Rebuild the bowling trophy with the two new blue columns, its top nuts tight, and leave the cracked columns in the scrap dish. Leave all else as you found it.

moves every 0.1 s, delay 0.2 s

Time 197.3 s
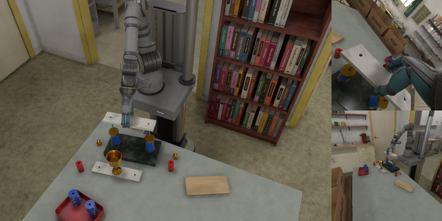C547 R465736461502600496478497403048t513507605i517567605m503568605e471663563

R499504501500500500500
hold
hold
hold
R499501499502500501500
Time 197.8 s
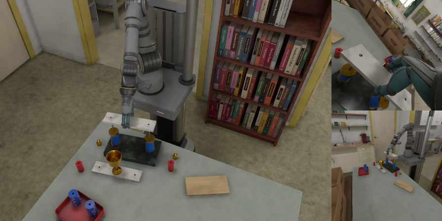C547 R465737461502600495478496403048t513507605i517567605m503568605e471662562

R499498499503500501500
R499495499503500502500
R500493499503500501500
R500493499502500501500t500534492i500478495
hold
hold
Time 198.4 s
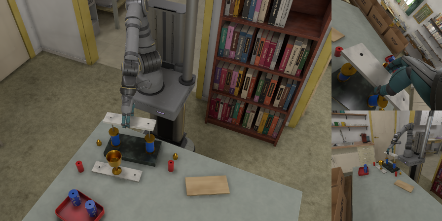C547 R465735461500600499478499402048t513507605i517567605m503568605e471662562

hold
R500500499502501501500
R500501498504501503500
R500503498
R500504498
